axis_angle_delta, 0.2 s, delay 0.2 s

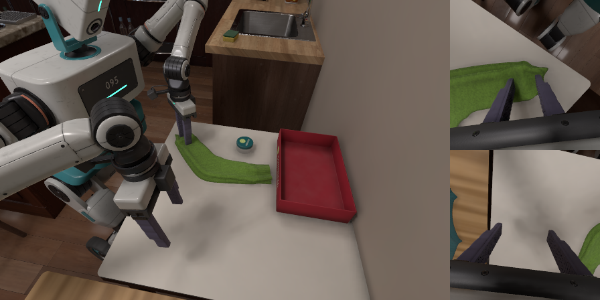R 478 -241 127, 17 5 -98, -28 96 0, 90. L 301 109 16, 3 -2 -100, -82 57 -3, 41. Base. Camera 673 -439 595, -26 67 -70, 92 40 4

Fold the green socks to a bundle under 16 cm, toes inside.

right position: 0.0 0.0 0.0
left position: 0.2 -0.1 -0.2; gripper: 3.4
base: 0.0 0.0 0.0
